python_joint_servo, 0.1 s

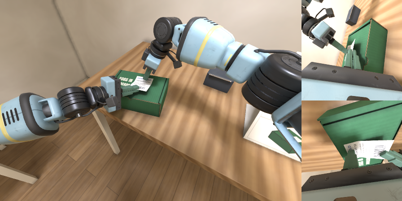R joints 118 6 -84 54 97 -76 -28, 647 25 958, 9 36 -93, -96 27 1, 0. L joints 86 48 -70 117 -139 25 -48, 562 64 966, 60 -75 -28, -33 9 -94, 0. Torso joints 395. Base. Head 1 47. Camera 197 1 1297, 68 1 -74, 1 -100 0
right.servo_j([2.052, 0.100, -1.464, 0.935, 1.687, -1.321, -0.482])
right.gripper.move(0.000)
left.servo_j([1.500, 0.845, -1.216, 2.039, -2.433, 0.432, -0.836])
left.gripper.move(0.000)
torso.move(0.395)
base.move(0.000, 0.000, 0.000)
head.move(0.010, 0.828)

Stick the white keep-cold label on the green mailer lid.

right.servo_j([2.048, 0.098, -1.466, 0.932, 1.686, -1.320, -0.483])
left.servo_j([1.499, 0.850, -1.216, 2.043, -2.430, 0.429, -0.837])
head.move(0.012, 0.829)
